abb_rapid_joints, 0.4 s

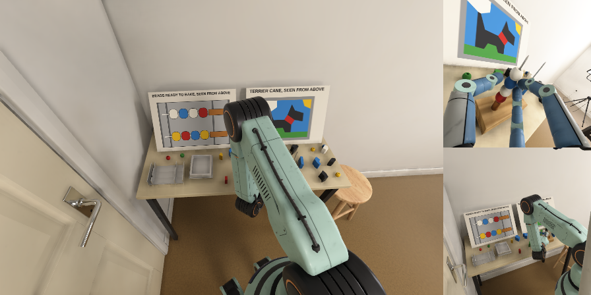R joints 9 62 130 59 -97 108, 347 -282 860, 38 -92 -4, -92 -38 0, 21, tips 0 -36 147, 8 5 147, -9 5 147. Torso joints 272. Base. Camera 42 173 1519, 58 -31 -75, -47 -88 0
MoveAbsJ [9.1,62.2,129.9,58.9,-96.9,107.6], vmax, fine, tool0;
g_MoveTo 21.2;
Set_thumb [0.0,-35.7,146.7];
Set_index [8.5,4.9,147.3];
Set_middle [-9.0,5.2,147.1];
Set_torso [272.3];
Set_base [0.0,0.0,0.0];

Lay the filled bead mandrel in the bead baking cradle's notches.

MoveAbsJ [9.4,62.2,129.8,58.7,-96.9,107.5], vmax, fine, tool0;
g_MoveTo 0.0;
Set_thumb [0.0,-28.1,146.0];
Set_index [4.0,2.4,146.2];
Set_middle [-3.6,1.7,146.3];
Set_base [-0.2,-0.1,0.0];
